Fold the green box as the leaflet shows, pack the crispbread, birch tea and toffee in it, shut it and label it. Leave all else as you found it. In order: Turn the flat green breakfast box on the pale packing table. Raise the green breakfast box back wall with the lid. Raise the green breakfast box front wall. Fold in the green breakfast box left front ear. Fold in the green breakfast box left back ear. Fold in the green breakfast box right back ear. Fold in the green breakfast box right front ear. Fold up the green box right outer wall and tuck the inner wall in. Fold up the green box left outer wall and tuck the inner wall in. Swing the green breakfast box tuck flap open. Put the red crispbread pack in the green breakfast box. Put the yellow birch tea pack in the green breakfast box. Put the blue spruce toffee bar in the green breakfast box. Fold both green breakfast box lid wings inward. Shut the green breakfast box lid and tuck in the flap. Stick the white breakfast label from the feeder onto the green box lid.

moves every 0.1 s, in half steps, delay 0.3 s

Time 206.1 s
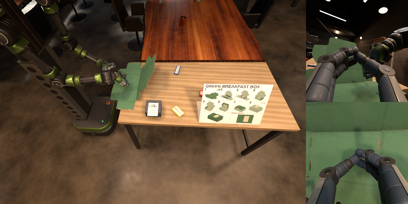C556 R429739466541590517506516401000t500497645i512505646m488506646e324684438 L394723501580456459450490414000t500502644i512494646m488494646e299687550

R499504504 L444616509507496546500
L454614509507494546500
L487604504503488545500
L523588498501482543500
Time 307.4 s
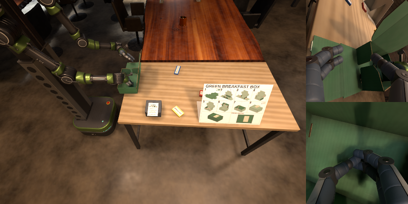C556 R433751478534591524530514406000t500498643i512502644m488497641e336680441 L433733541576530442474433430053t500536645i512466647m488466646e326686555

L516452561516480462500
L508460562518478463500
L496476558518478465500
L475516542518476475500
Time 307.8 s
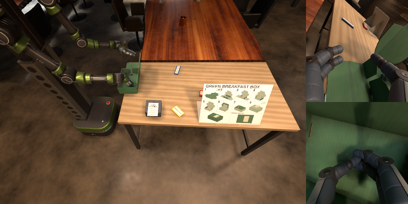C556 R433751478534591524530514406000t500498643i512502644m488497641e336680441 L436726550586519453470445422053t500535645i512466647m488466646e325686555

L455556525516476487500
L437588500514480500500
L430598482510484512500
L426602469509488518500
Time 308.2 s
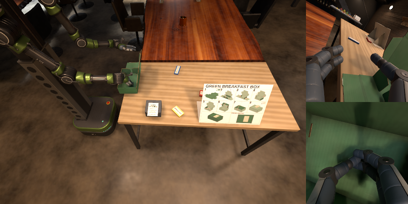C556 R433751478534591524530514406000t500498643i512502644m488497641e336680441 L435723561595505468472461412053t500535645i512466647m488466646e321687555

L425602463507492521500
L425602461507492521500
L426602459506494523500
L429598462507494521500
